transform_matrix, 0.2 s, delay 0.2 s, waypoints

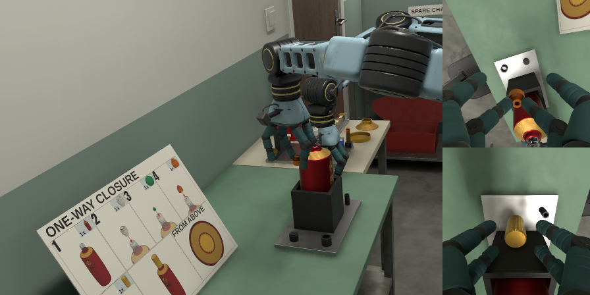R 498 -83 104, 1 5 -100, -99 12 0, 47, tips 19 -32 131, 19 32 131, -19 32 131, -19 -31 132. L 527 134 244, 0 0 -100, 90 -44 0, 71, tips 19 44 131, 19 -43 131, -19 -12 131, -19 14 132. Base. Camera 276 1145 673, 35 -87 -35, -93 -33 -14
right matrix: -0.122 -0.993 0.005 0.498 -0.991 0.122 0.048 -0.083 -0.048 0.000 -0.999 0.104; gripper: 0.047; thumb: 0.019 -0.032 0.131; index: 0.019 0.032 0.131; middle: -0.019 0.032 0.131; ring: -0.019 -0.031 0.132
left matrix: 0.437 0.899 0.002 0.527 0.899 -0.437 -0.004 0.134 -0.002 0.003 -1.000 0.244; gripper: 0.071; thumb: 0.019 0.044 0.131; index: 0.019 -0.043 0.131; middle: -0.019 -0.012 0.131; ring: -0.019 0.014 0.132
base: 0.000 0.000 0.000

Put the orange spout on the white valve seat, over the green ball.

right matrix: -0.122 -0.993 0.006 0.499 -0.991 0.122 0.049 -0.084 -0.049 0.000 -0.999 0.105; gripper: 0.048; middle: -0.019 0.033 0.131; ring: -0.019 -0.032 0.132
left matrix: 0.182 0.983 -0.001 0.510 0.983 -0.182 -0.002 0.052 -0.003 -0.001 -1.000 0.304; middle: -0.019 -0.010 0.131; ring: -0.019 0.012 0.131
